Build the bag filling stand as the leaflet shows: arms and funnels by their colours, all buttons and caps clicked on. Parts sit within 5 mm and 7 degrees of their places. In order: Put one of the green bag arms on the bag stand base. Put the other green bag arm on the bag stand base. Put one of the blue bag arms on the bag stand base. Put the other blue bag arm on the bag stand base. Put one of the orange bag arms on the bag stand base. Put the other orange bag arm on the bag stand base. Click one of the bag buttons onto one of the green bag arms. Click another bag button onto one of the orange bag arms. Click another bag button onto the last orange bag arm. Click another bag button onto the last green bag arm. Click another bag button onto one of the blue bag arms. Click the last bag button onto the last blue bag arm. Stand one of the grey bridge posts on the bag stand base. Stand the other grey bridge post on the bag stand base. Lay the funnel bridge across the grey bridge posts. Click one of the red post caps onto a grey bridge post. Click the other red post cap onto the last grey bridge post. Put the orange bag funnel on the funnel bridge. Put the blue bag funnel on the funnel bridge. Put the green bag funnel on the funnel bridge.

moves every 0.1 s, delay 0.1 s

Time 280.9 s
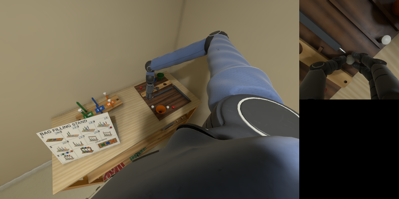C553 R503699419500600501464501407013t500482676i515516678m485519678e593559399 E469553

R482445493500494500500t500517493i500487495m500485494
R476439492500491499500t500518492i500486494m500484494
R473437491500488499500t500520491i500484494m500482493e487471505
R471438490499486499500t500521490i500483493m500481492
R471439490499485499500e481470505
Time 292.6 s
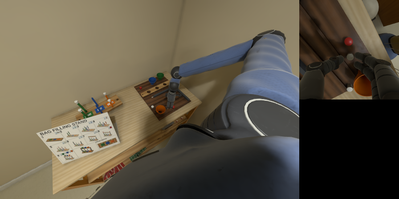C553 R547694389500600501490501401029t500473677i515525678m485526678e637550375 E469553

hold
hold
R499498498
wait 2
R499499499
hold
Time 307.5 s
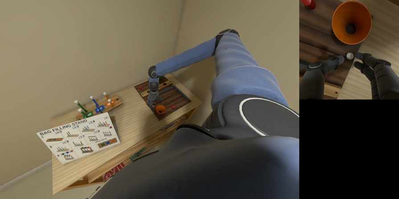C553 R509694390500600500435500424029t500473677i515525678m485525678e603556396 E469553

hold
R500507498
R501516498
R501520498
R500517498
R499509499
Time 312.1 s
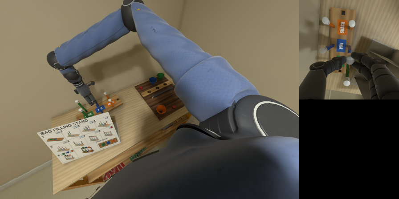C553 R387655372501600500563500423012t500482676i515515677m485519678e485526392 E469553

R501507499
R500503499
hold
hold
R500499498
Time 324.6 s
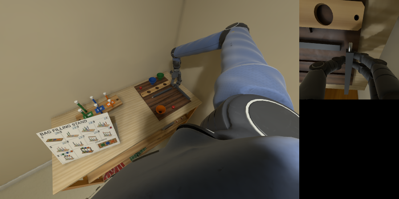C553 R575696454513597480585500553014t500481676i515517678m485518678e608548393 E469553

R500497498
hold
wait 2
R500485498
R500470498
R500452499
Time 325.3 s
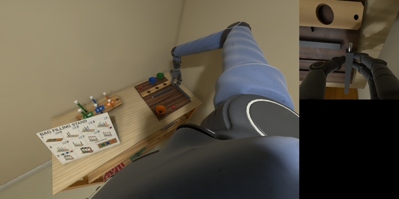C553 R575692454513597480585500553014t500481676i515517678m485518678e609547393 E469553

R499441498499501499500
R496434495499505499500
R491434490499510500500e510478493
R489442487498515500500e508482494
R487451485497518499500e506487495
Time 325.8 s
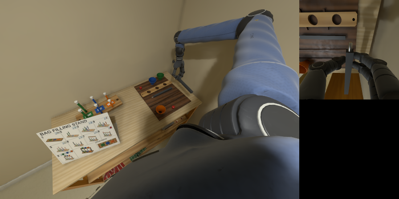C553 R573662452510597479590500544014t500481676i515517678m485518678e619535387 E469553

R486456483497520499500e503483496
R484456481497521499500e500472496
R482455479496522499500e500469495
R480455477496523499500e500470494
R479454475495524499500t500522490i500481492m500481491e500470493
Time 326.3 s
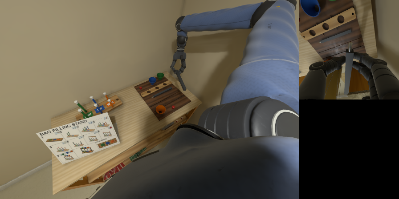C553 R563637441501596473600500504014t500481676i515517678m485518678e625520381 E469553

R477452473494526498500e501471492
R473449470493528498500e502472491
R469449467492529498500e502475491
R464452466492529497500e502480492
R460456465491529497500e501488495
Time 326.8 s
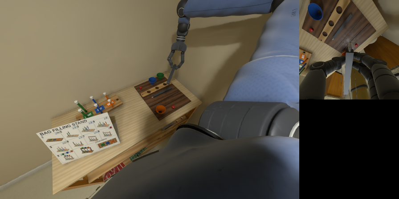C553 R550614428490594467591496460014t500481676i515517678m485517678e628509376 E469553

R455461465490529497500e499493498
R452466466489528496500e498498501
R449470466488528496500e496500503
R446474466488528496500e495503505
R444477466487528496500e494504506
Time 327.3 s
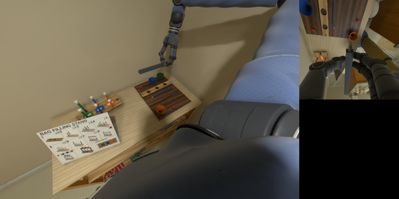C553 R525596411478589460558480421014t500481676i515517678m485517678e629504374 E469553

R443481467486527496500e493505508
R441484468486527496500e490508510
R440487468486527496500e490510510
R439490469485526495500e488513513
R439492470484526495500e486513514
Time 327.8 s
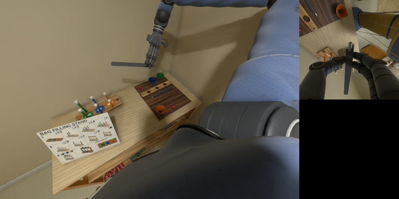C553 R492587393465582454508454412014t500481676i515517678m485517678e621506380 E469553

R438495470483526495500e484515515
R439496470483525495500e482515515
R438498471483524494500e479518518
R437499471482524494500e476520519
R437500472481524494500e474519518
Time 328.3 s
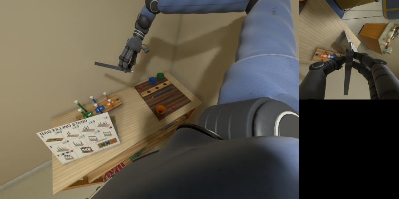C553 R462586380454574450469434432014t500481676i515517678m485517678e611510388 E469553

R438500473481523494500e471520518
R437501474480522494500e467523519
R436502474479522494500e463524518
R436503475479521493500
R436503475479520493500
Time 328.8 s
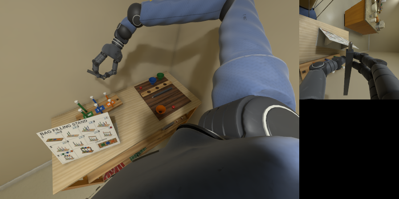C553 R429587367443562446439424477014t500481676i515517678m485517678e591518398 E469553

R436504477478520493500e456531515
R436506479477519492500e455532514
R435508480477518492500e452535512
R434510482477518492500e452539510
R434512485476517492500e451541507
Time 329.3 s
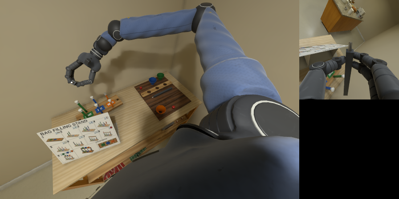C553 R395590357434550444428437528014t500481676i515517678m485517678e566533406 E469553

R434515489475516492500e450546503
R435519495475515492500e450549500
R437524499475515492500e454552496
R440531501475514491500e456556492
R445539502475513492500e457558489
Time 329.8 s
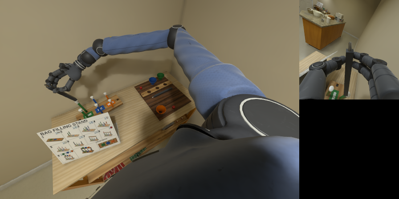C553 R359602355426535443434476571014t500481676i515517678m485517678e534560407 E469553

R454549502478511493500e465558486
R466556501484509495500e473554485
R480560499491505498500e483549485
R492560498496503499500e490540487
R498550498e494529490
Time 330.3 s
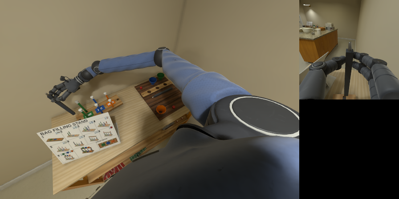C553 R344631356422527444442500581014t500481676i515517678m485517678e521584400 E469553

R500537498e496520493
R500524498
R499514498
R499507498
R500503498
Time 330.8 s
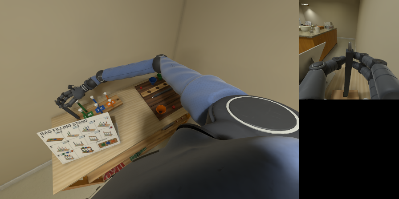C553 R344643356421527445442500582014t500481676i515517678m485517678e520591398 E469553

R500500498
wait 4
R499500499
hold
hold
hold
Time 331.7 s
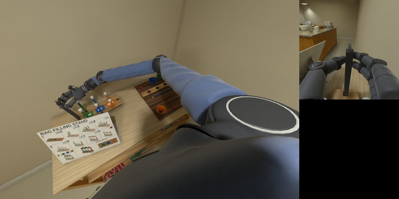C553 R344644356421527445442500582014t500481676i515517678m485517678e520591398 E469553

R500499498
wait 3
R500500498500499501500
R500501497
R501503497500499501500
R501503497500499501500
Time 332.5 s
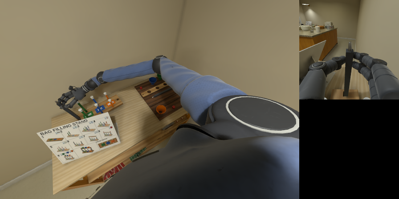C553 R344645356422527444442500581014t500481676i515517678m485517678e520592397 E469553

R501503497500499502500
R501503496499499502500
R501504497
R500504498
R500503498
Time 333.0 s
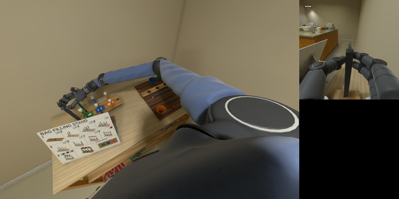C553 R345647355422524442440499580014t500481676i515517678m485517678e520594396 E469553

R500503498
R500504498
R500504498
R500504498
R499504499
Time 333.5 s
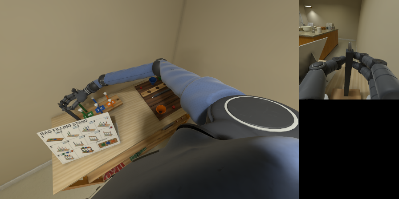C553 R345650355422524442440499580014t500481676i515517678m485517678e520596396 E469553

R499504499
R500504498e496498500
R500504498e496498500
R500503499e497501499
R500504499e497505498
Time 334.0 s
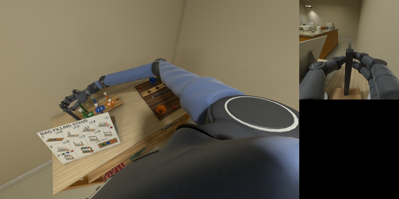C553 R345653355422524442440499580014t500481676i515517678m485517678e519596395 E469553

R500504499
R500503499
R500499498
hold
hold
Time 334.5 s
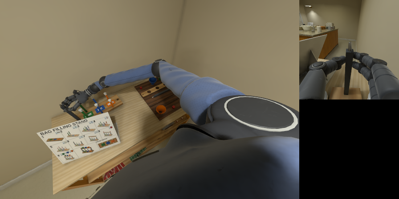C553 R345654355422524442440499580014t500481676i515517678m485517678e519597395 E469553

hold
R500499499
hold
Rt500518493i500484494m500485494
Rt500507498i500494498m500494498
Rt500499500i500501500m500501500
Rt500498500i500502500m500502500
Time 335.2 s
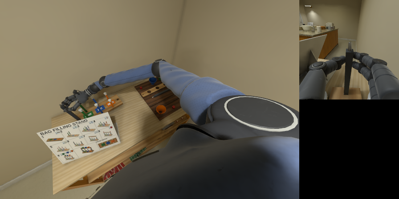C553 R345654355422524442440499580015t500480676i515517678m485517678e519597395 E469553

Rt500497500i500503500m500503500
Ri500503500m500503500
hold
Ri500503500m500502500
Rt500499500m500502500
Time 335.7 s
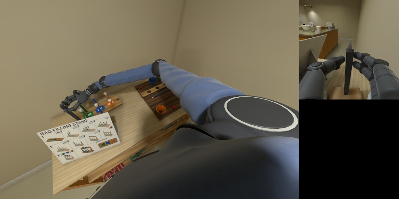C553 R345654355422524442440499580023t500477676i515523678m485522678e519597395 E469553

hold
Rt500499500
R500498498t500499500
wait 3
R509496506t500498500i500502500m500502500
R521494514t500501500i500499500m500499500
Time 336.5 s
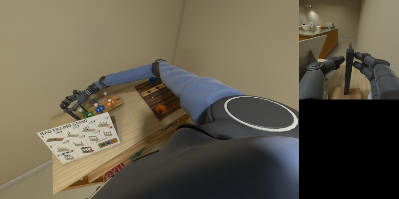C553 R345653355422524442440499580026t500475677i515524678m485523678e519597395 E469553

R537492522501499499500t500501500e532486511
R549491524503499496500e541478514
R557491526505500493500e546470516
R560494524506500490500e546464515
R560494524507499489500e543460513
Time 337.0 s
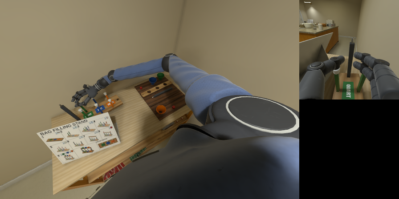C553 R365650366423530444441499581024t500476676i515523678m485523678e538588401 E469553

R560495524507499488500e541460510
R560496524507500488500e540462507
R560497524507500488500e539463504
R560496524507499488500e536465502
R560497524507499488500e534466500
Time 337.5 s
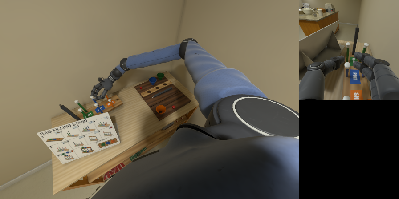C553 R398649380431552450442501581024t500476676i515523678m485522678e562568405 E469553

R561497524507500488500e535465498
R560498524507500488500e533468496
R560498523507499488500e530472495
R560497524508499488500e529473494
R559498524508500488500e527472494
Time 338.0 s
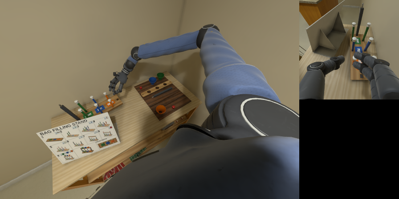C553 R430648393442570458443502582024t500476676i515523678m485522678e582551404 E469553

R560499525508501487500e525475492
R560500524507500487500e524480493
R560502524507500488500e522483491
R560503524508500488500e522483491
R559505524508500488500e518486491
